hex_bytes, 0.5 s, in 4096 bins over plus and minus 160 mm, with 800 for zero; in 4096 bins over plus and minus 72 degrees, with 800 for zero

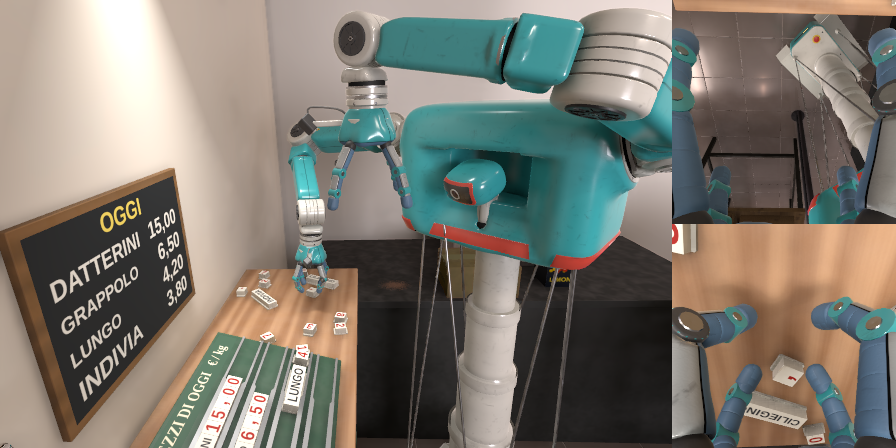R -89 498 985, -5 100 0, -68 -3 73, 52, tips 0 -33 123, 33 0 123, 0 33 123, -33 0 123. L 44 142 583, 0 100 0, -68 0 73, 126, tips 0 73 123, 73 0 123, 0 -73 123, -73 0 123. Base. Camera 573, -1 31 95, 100 4 0

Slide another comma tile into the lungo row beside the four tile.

599A9A95D8447C56A9976800800800800800800800800800800800800800800800800800800000800800800800800800800800800800800800800800800
